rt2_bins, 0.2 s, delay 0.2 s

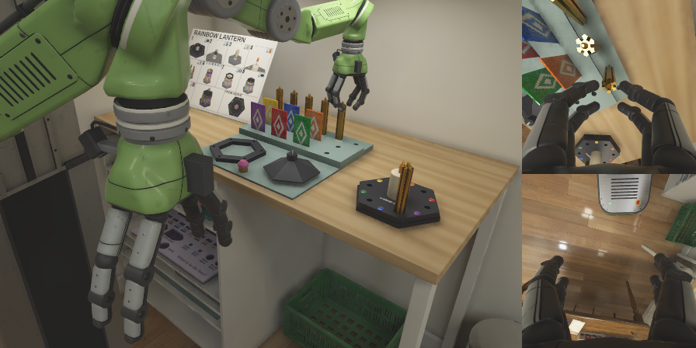R 362 -140 225, 0 0 -100, 0 100 0, 126, tips 18 -74 147, 18 74 147, -18 74 147, -18 -74 147. L 289 754 134, 0 0 -100, 70 72 0, 28, tips 19 22 146, 18 -22 146, -18 -22 146, -18 22 146. Base. Camera 586 -384 501, -40 79 -46, 89 45 1

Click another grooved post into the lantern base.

0 128 128 128 128 128 128 0 128 128 128 128 128 128 128 128 128 128 128 128 128 129 124 128 128 128 224 128 124 128 128 131 128 128 131 128 128 125 128 128 128 128
